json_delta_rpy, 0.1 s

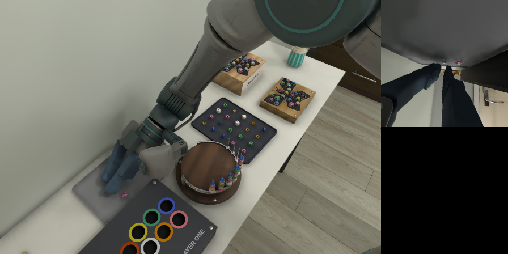R 676 -22 32, 33 79 -51, -87 47 16, 10. Base. Camera 410 145 565, 25 -58 -78, -92 -39 0

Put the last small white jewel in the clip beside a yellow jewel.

{"arm": {"position": {"x": -0.1, "y": 0.6, "z": -2.8}}}
